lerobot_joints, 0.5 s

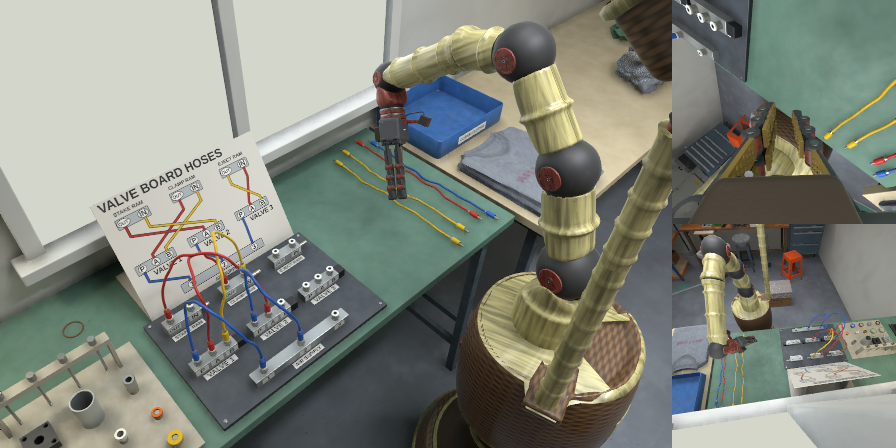R joints 21 19 12 95 17 89 -40, 466 -83 152, -40 47 -78, 9 -83 -55, 22. Torso joints 68. Base. Camera 23 892 1049, 39 -61 -69, -84 -54 -1
{"j1.pos": 21.4, "j2.pos": 19.1, "j3.pos": 12.1, "j4.pos": 94.6, "j5.pos": 17.1, "j6.pos": 89.0, "j7.pos": -39.8, "grip.pos": 17, "t1.pos": 68.2, "forward.pos": 0.0, "left.pos": 0.0, "turn_left.pos": 0.0}

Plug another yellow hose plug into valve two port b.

{"j1.pos": 28.6, "j2.pos": 17.2, "j3.pos": 16.6, "j4.pos": 101.9, "j5.pos": 6.0, "j6.pos": 83.2, "j7.pos": -27.8, "grip.pos": 17, "t1.pos": 68.2, "forward.pos": 0.0, "left.pos": 0.0, "turn_left.pos": 0.0}
